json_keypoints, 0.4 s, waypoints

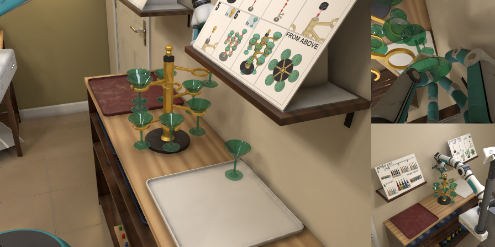R 833 -86 1227, 25 -43 -87, 43 -75 50, 13, tips 0 -7 145, 44 -16 147, 11 15 147, -11 15 147, -46 -14 147. Base. Camera 465 -1159 1587, 22 85 -49, 97 -23 4
{"arm": {"points": [803.4, -33.8, 1331.7, 825.6, -73.1, 1219.2, 840.0, -98.0, 1235.7], "thumb": [0.0, -6.5, 145.1], "index": [44.4, -16.4, 147.0], "middle": [10.7, 15.4, 147.0], "ring": [-10.9, 14.9, 146.9], "little": [-45.9, -14.5, 147.1]}, "base": [0.0, 0.0, 0.000]}

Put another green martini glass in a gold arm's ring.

{"arm": {"points": [790.2, -67.0, 1331.7, 812.7, -106.0, 1219.2, 827.2, -131.0, 1235.7], "thumb": [0.0, -6.3, 145.8], "index": [38.4, -15.4, 146.0], "middle": [11.3, 16.0, 147.5], "ring": [-11.5, 15.6, 147.4], "little": [-40.6, -14.0, 146.2]}, "base": [0.0, 0.0, 0.001]}
